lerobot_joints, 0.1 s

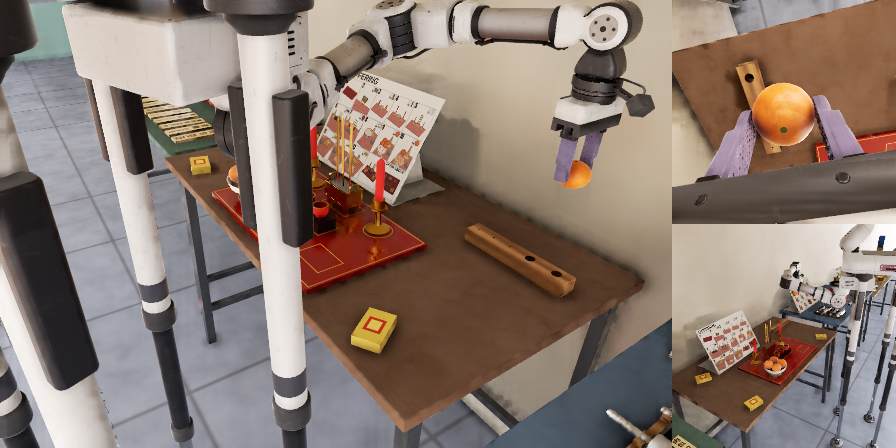R joints -5 105 83 99 74 95 14, 592 -362 295, 0 0 -100, -95 32 0, 52. Torso joints 683. Base. Camera -249 -523 631, 68 53 -50, 62 -79 1
{"j1.pos": -5.4, "j2.pos": 104.7, "j3.pos": 82.7, "j4.pos": 98.7, "j5.pos": 74.4, "j6.pos": 94.6, "j7.pos": 13.6, "grip.pos": 47, "t1.pos": 683.2, "forward.pos": 0.0, "left.pos": 0.0, "turn_left.pos": 0.0}

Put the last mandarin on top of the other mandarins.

{"j1.pos": -5.6, "j2.pos": 104.7, "j3.pos": 82.6, "j4.pos": 98.8, "j5.pos": 74.3, "j6.pos": 94.6, "j7.pos": 13.6, "grip.pos": 44, "t1.pos": 683.2, "forward.pos": 0.0, "left.pos": 1.9, "turn_left.pos": 0.0}
